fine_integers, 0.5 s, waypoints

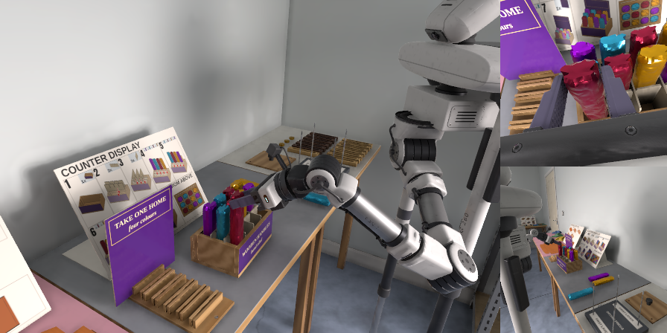R 751 156 209, 73 -46 -51, -54 -84 0, 39. Base. Camera 819 915 633, -11 -91 -40, -99 10 3
75075,15591,20856,24121,-7036,13792,3864,0,0,0

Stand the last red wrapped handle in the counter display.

75130,15608,16319,24126,-7033,13781,3514,-25,4,7
